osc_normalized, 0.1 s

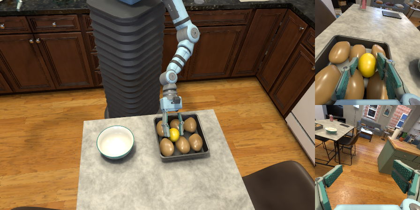R 432 -469 1131, 69 62 -38, 72 -63 27, 120. L 391 580 910, 57 58 -58, 76 -63 13, 51. Camera 879 813 1678, -55 -37 -75, -59 80 4

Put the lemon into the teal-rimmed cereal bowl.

[0.000, 0.000, 0.000, 0.000, 0.000, 0.000, -1.00, 0.001, -0.001, 0.009, 0.000, 0.000, 0.000, 0.24]
